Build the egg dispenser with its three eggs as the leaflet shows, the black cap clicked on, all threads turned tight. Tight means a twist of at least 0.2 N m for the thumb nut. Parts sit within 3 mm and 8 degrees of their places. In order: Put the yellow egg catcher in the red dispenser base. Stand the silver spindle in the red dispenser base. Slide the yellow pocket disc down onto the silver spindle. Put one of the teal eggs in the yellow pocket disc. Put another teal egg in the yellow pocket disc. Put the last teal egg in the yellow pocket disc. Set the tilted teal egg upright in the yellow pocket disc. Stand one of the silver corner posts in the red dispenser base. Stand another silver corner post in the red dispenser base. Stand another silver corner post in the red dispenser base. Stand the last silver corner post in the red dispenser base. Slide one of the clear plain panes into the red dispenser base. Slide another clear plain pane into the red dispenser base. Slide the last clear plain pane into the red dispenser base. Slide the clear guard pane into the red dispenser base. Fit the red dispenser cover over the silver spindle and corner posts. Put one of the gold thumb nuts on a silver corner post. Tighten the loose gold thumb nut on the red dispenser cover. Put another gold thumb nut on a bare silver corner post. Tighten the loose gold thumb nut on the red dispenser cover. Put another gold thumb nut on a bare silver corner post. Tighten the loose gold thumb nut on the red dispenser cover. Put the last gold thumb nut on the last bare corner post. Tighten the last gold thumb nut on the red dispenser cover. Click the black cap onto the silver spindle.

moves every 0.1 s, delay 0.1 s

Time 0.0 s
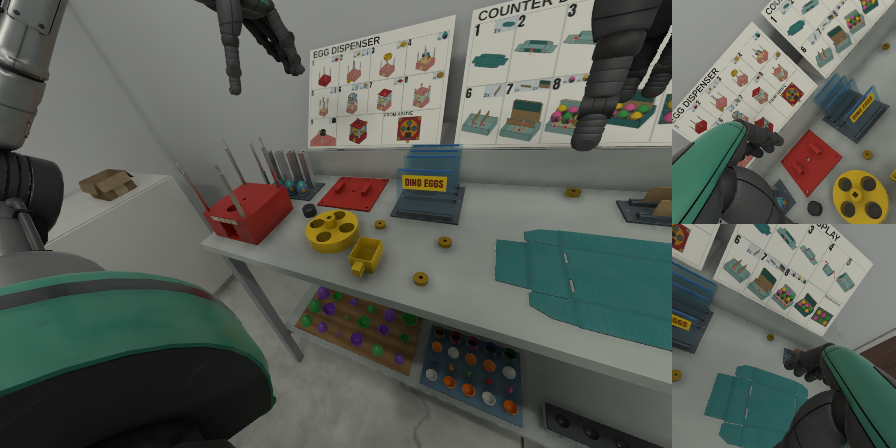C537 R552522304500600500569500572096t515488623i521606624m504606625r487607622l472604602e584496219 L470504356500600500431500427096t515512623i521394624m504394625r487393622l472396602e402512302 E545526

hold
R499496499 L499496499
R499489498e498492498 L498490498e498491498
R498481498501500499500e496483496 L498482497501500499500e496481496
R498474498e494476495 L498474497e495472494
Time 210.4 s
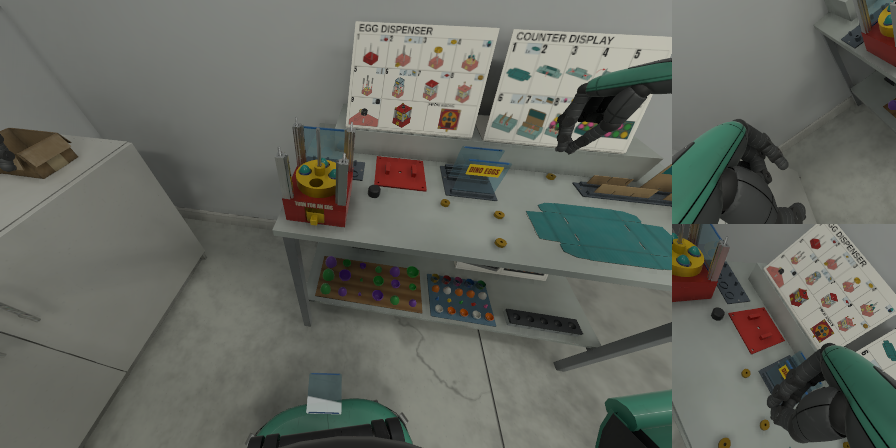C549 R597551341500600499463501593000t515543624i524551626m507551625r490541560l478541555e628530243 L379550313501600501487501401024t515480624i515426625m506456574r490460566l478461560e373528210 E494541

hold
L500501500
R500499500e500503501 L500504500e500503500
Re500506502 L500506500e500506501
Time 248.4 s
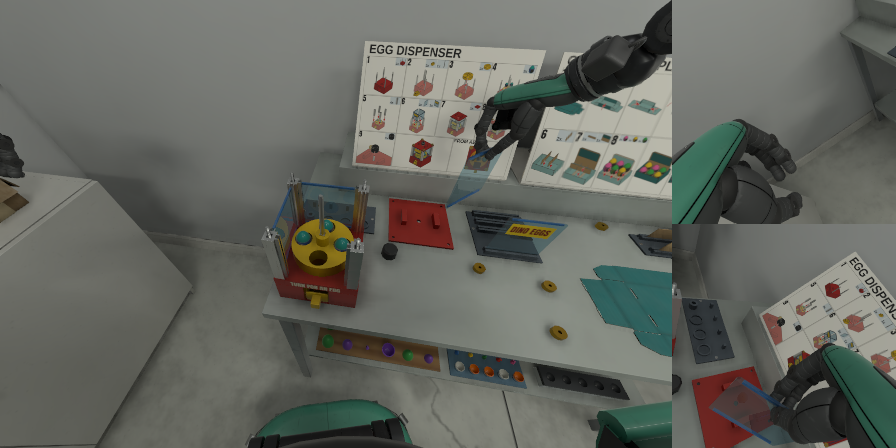C548 R566557346497600499441499581000t515541624i523554625m506554625r490543556l478542551e624528257 L381551314501600500486500401019t515470624i523436625m506436626r490460566l478461560e373526210 E494541

R457483484500481501500e493493517
R458482483500482501500e492493517
R459482481500483501500e490492516
R459483480501483501500e490492517
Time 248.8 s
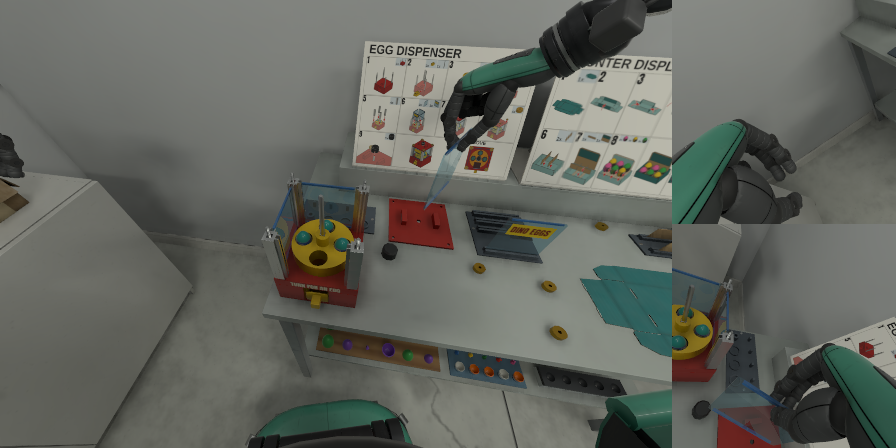C548 R548549339496600499421498561000t514541624i523554625m506554625r490543556l478542551e621525264 L381551314501600500486500401019t515470624i523436625m506436626r490460566l478461560e373526210 E494541

R459483480501483501500e489490517
R459483480500483501500
R459483480500483501500
R459484480500483501500
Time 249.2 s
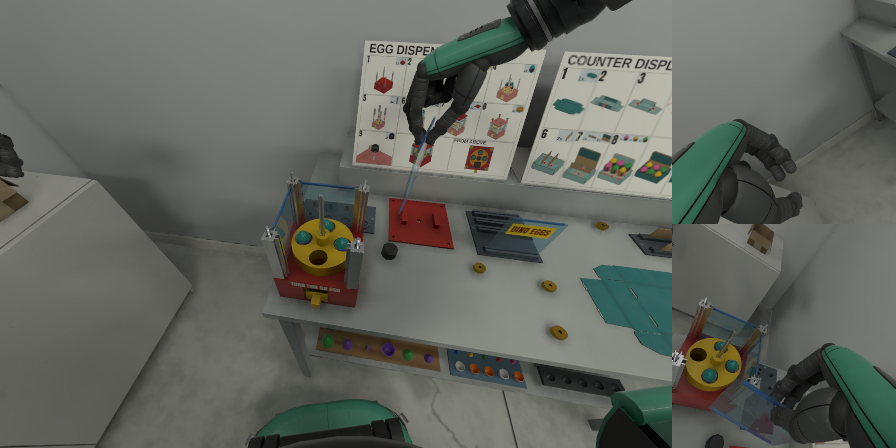C548 R530542330496600499408496540000t514541624i523554625m506554625r490543556l478542551e616520272 L381550314501600500486500401019t515470624i523436625m506436626r490460566l478461560e373526210 E494541

R462485482500485501500
R467488484501487501500
R478498489501491501500
R488509494500495501500e497499503
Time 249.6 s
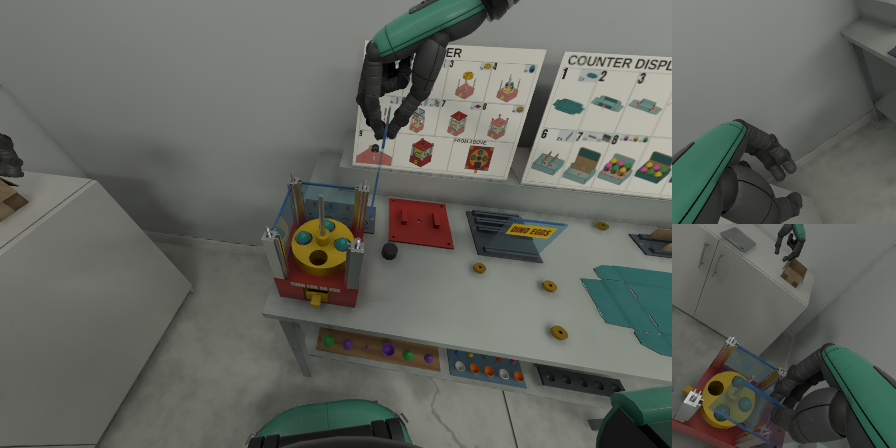C548 R514535322495600499402496518000t514541624i523554625m506554625r490543556l478542551e608517281 L381550314501600500486500401019t515470624i523436625m506436626r490460566l478461560e373526210 E494541

R496515498
R499514499500499501500
R500509500
R500503500
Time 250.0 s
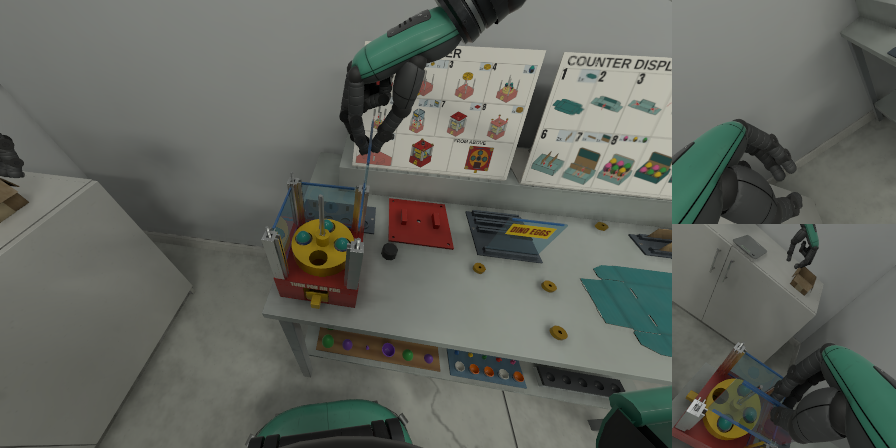C548 R511541320494600498401495513000t514541624i523554625m506554625r490543556l478542551e608518282 L381551314501600500486500401019t515470624i523436625m506436626r490460566l478461560e373526210 E494541

hold
hold
R501502499
R502505499
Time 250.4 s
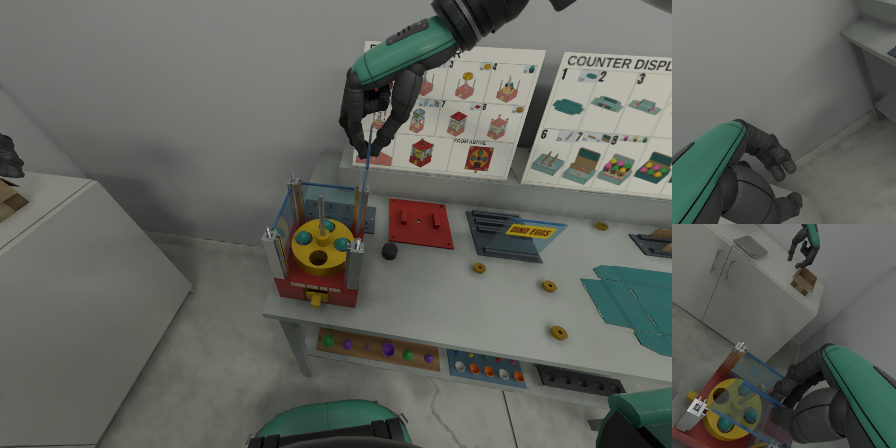C548 R511542320494600498401494513000t514541624i523554625m506554625r490543556l478542551e608518281 L381551314501600500486500401019t515470624i523436625m506436626r490460566l478461560e373526210 E494541

R502506499499500500500
R502505499
R501503500
hold
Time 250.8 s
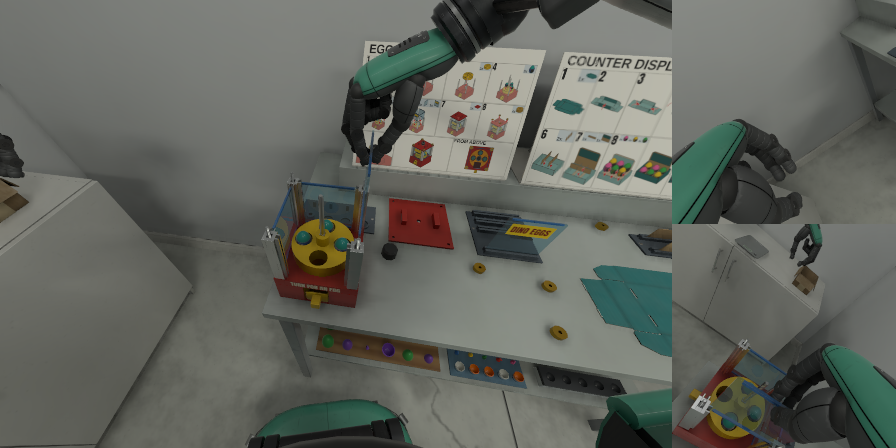C548 R511544320494600498401494513000t514541624i523554625m506554625r490543556l478542551e609519281 L381551314501600500486500401019t515470624i523436625m506436626r490460566l478461560e373526210 E494541

R500500500
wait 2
R500502500500501500500t501519492m500491496
R500504500
R500506500
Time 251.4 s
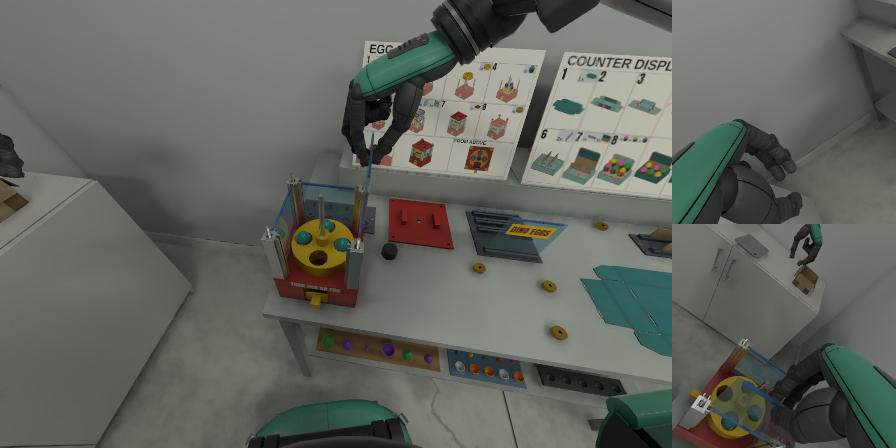C548 R511545320494600498401494514000t514541624i523554625m506554625r490543556l478542551e609519281 L381551314501600500486500401019t515470624i523436625m506436626r490460566l478461560e373526210 E494541

R500505500
R500503499
R500502499
hold
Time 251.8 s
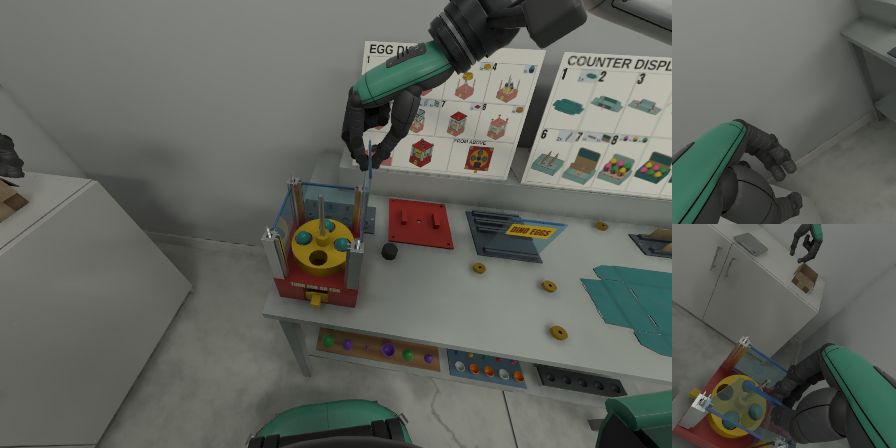C548 R511546320494600498401494514000t514541624i523554625m507555626r490543556l478542551e609520281 L381551314501600500486500401019t515470624i523436625m506436626r490460566l478461560e373526210 E494541

hold
R500496499
R500492499
R500491500
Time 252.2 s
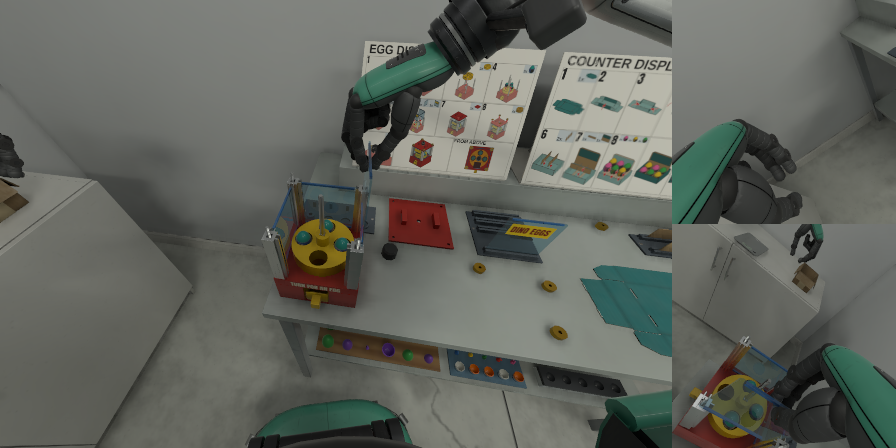C548 R511546320494600497401495514000t514541624i523554625m507555626r490543556l478542551e609520281 L381551314501600500486500401019t515470624i523436625m506436626r490460566l478461560e373526210 E494541

R500493500t502519492m499489494
hold
hold
hold
